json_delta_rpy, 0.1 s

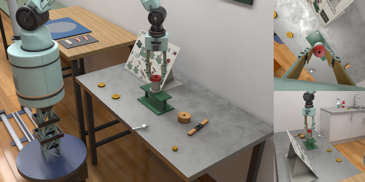R 500 -538 193, 0 0 -100, 74 -68 0, 58. Camera -496 -1828 1030, 48 72 -50, 83 -56 -1

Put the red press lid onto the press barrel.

{"arm": {"rotation": {"roll": -0.2, "pitch": 0.1, "yaw": -8.6}, "grip": 0.21}}
